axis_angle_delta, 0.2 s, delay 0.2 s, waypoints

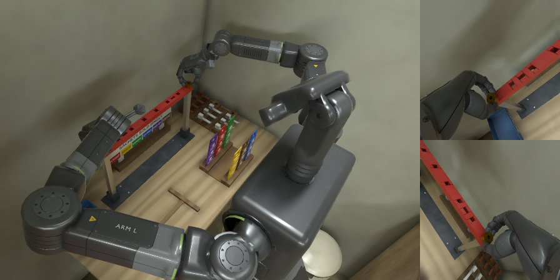R 543 -353 311, 0 -1 -100, 91 41 -1, 20, tips 14 30 124, 24 65 125, 6 64 125, -10 40 60, -21 40 54. L 540 81 313, -1 0 -100, -99 11 1, 20, tips 16 -29 124, 24 -64 125, 7 -65 124, -10 -40 59, -21 -40 54. Base. Camera -45 472 1127, 32 -59 -74, -80 -59 11

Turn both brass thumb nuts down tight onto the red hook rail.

right position: 0.0 0.0 0.1; rotation: 0.00 -0.01 -1.00 37.2; gripper: 0.5; thumb: 0.3 1.8 -0.5; index: -0.1 -0.9 -0.2; middle: -0.1 -0.8 -0.3; ring: 0.0 0.0 -0.3; little: 0.0 0.1 -0.3
left position: 0.0 0.0 0.0; rotation: -0.02 0.00 -1.00 37.0; gripper: 0.6; thumb: -0.1 -1.8 -0.5; index: -0.2 0.9 -0.3; middle: 0.0 0.8 -0.3; ring: 0.0 -0.1 -0.2; little: 0.0 -0.1 -0.2
base: 0.0 0.0 0.0
